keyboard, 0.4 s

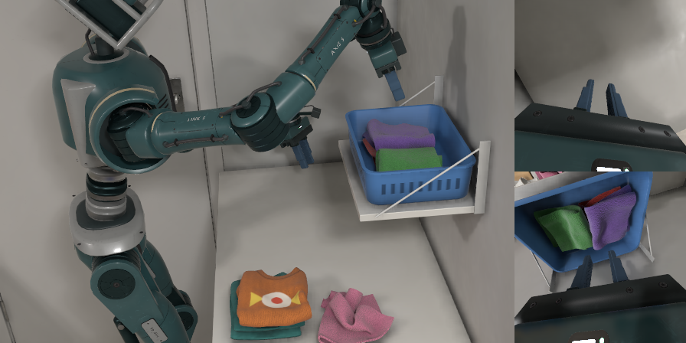R 238 564 1344, 35 92 15, -4 -14 99, 30. L 69 977 1833, 31 93 -20, -55 0 -84, 24. Base. Camera 1845, -4 48 88, 100 8 0

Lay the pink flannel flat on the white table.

R> a58 f1 w16 k3 e3 l3 z16
